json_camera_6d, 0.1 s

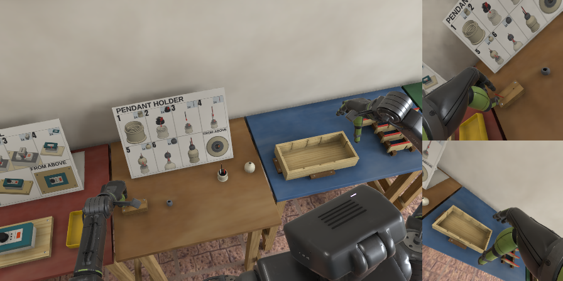R 446 -48 1070, 4 60 80, -22 -77 59, 96, tips 15 -12 123, 21 106 124, 4 106 125, -13 107 122, -28 104 102. L -307 212 1167, 4 54 84, 5 84 -54, 6, tips 15 -32 124, 15 -62 126, 7 -44 74, -10 -40 66, -21 -39 60. Base. Camera 1137, -4 -60 -80
{"right": {"position": [0.446, -0.048, 1.070], "rotation": [-0.975, 0.202, -0.097, -0.220, -0.775, 0.593], "gripper": 0.096, "thumb": [0.015, -0.012, 0.123], "index": [0.021, 0.106, 0.124], "middle": [0.004, 0.106, 0.125], "ring": [-0.013, 0.107, 0.122], "little": [-0.028, 0.104, 0.102]}, "left": {"position": [-0.307, 0.212, 1.167], "rotation": [0.998, -0.062, -0.005, 0.049, 0.839, -0.542], "gripper": 0.006, "thumb": [0.015, -0.032, 0.124], "index": [0.015, -0.062, 0.126], "middle": [0.007, -0.044, 0.074], "ring": [-0.010, -0.040, 0.066], "little": [-0.021, -0.039, 0.060]}, "base": [0.000, 0.000, 0.000]}

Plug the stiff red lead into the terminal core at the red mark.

{"right": {"position": [0.446, -0.048, 1.069], "rotation": [-0.975, 0.201, -0.098, -0.220, -0.774, 0.593], "gripper": 0.096, "thumb": [0.015, -0.012, 0.123], "index": [0.021, 0.106, 0.124], "middle": [0.004, 0.106, 0.125], "ring": [-0.013, 0.107, 0.122], "little": [-0.028, 0.104, 0.102]}, "left": {"position": [-0.307, 0.214, 1.170], "rotation": [0.998, -0.063, -0.006, 0.049, 0.839, -0.543], "gripper": 0.006, "thumb": [0.015, -0.032, 0.124], "index": [0.015, -0.062, 0.126], "middle": [0.007, -0.044, 0.074], "ring": [-0.010, -0.040, 0.066], "little": [-0.021, -0.039, 0.060]}, "base": [0.000, 0.000, 0.000]}
